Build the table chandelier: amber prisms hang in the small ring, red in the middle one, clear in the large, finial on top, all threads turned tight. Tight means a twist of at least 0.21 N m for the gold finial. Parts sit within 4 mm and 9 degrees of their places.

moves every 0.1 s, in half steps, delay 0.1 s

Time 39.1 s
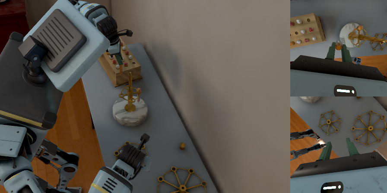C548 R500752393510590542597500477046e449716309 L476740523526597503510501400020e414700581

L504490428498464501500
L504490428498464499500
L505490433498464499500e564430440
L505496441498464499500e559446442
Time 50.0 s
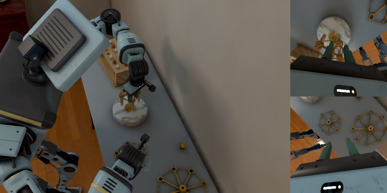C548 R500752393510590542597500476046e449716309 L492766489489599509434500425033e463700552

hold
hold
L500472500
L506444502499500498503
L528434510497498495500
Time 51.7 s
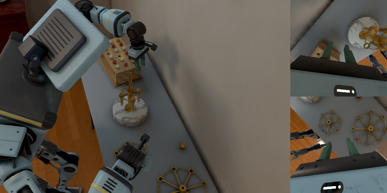C548 R500752393510590542597500477046e449716309 L499757537512599494443502418036e428705578

L459512596493496490500
L459512596495496490500
L459514596495494490500
L459512596495494490500
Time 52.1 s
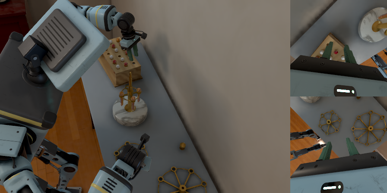C548 R500752393510590542597500477046e449716309 L491759556519598490446502416036e406712583

L459512596495496490500e429516500
L459512596495496490500
L459512596495494490500
L461512597495494490500
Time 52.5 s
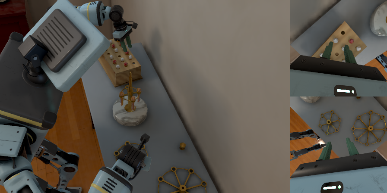C548 R500752393510590542597500477046e449716309 L481762580528595485449502414036e390716583

L459512596494494492500
L460512594494494492500
L459512596495496490500e481508494
L462512593495496490500e492502498
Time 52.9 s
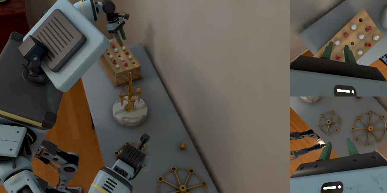C548 R500752393510590542597500477046e449716309 L472765602536592482453501412036e382720581

L464514587494494492500e504502501
L474522559495496494500e502504499
L487526531499498496500
L496518513
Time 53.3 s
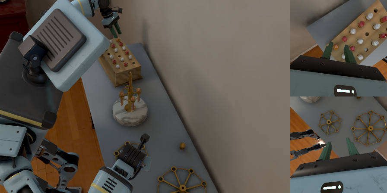C548 R500751393510590542597500477046e449716309 L466768618542588479456500410036e382721581

hold
hold
hold
L501518498
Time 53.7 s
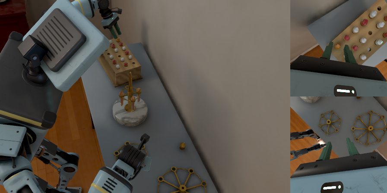C548 R500752393510590542597500476046e448715309 L466770619542588479456500410036e382721581

L502534499
L502534499
L501528498
L500516500
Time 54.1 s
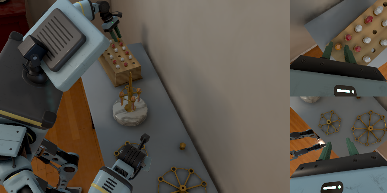C548 R500752393510590542597500477046e449715309 L466776618542588480456500410036e382722581

hold
hold
L500500500500500500464
hold
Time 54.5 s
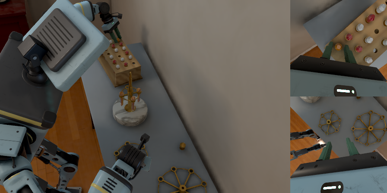C548 R500752393510590542597500477046e449715309 L466778618542588480456500410036e383722581

hold
hold
L500494500
L500474500
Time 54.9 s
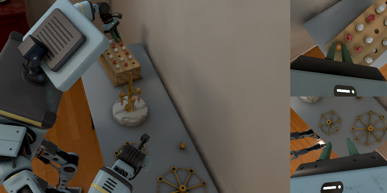C548 R500752393510590542597500477046e449715309 L466778618542588479456500410021e383722581

L500450500
L501424498
L501404498e503486503
L503400490500502500500e505482504
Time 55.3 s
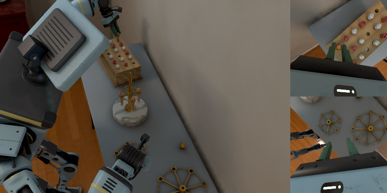C548 R500752393510590542597500477046e449715309 L466764618542588480456500410021e382721581

L505408474500504500500e507486504
L513436443500512500500e496498499
L518464411498520499500e488504497
L518482395498522499500e487506496
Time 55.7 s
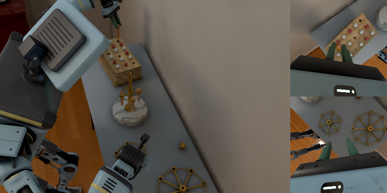C548 R500752393510590542597500477046e449716309 L468748609541588477450501413021e382719581

L521486392498522499500e490504497
L521488392498524499500
L520490391499524502500
L520488391500522500500
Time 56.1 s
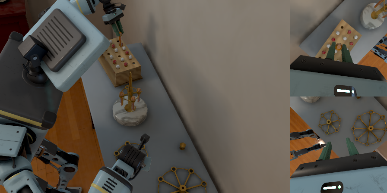C548 R500752393510590542597500477046e449716309 L472744586536588470436501423021e381720581

L520488391498522499500e515490505
L520488391498524499500
L521488392498524499500
L521486392498522499500
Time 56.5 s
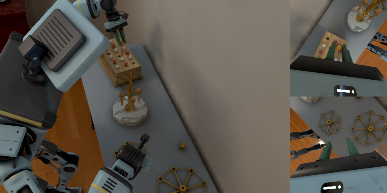C548 R500752393510590542597500477046e449716309 L476742561530589465424501435021e385718582

L520488391498522499500
L519486393498522499500
L519486393500524500500
L519488393500522500500
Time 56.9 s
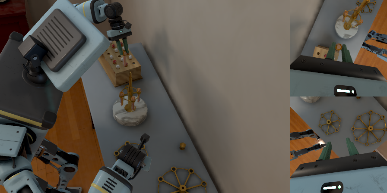C548 R500752393510590542597500477046e449716309 L480739537524588460414500449021e395715583

L519488393498522499500
L517492401498522499500
L515498413500520500500
L511514443500512500500
